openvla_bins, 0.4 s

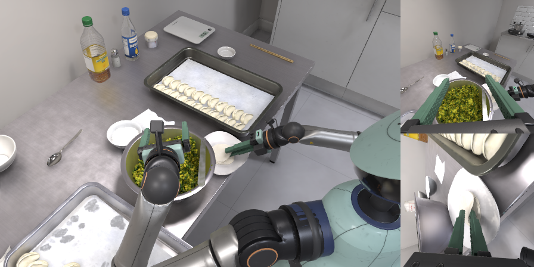R 103 64 1164, -82 29 50, 56 60 57, 10. L -82 -9 807, -5 -45 89, 98 -18 -3, 80. Camera 1687, 3 -66 -75

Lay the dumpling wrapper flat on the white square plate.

143 125 122 128 128 128 32 128 128 128 128 128 128 255
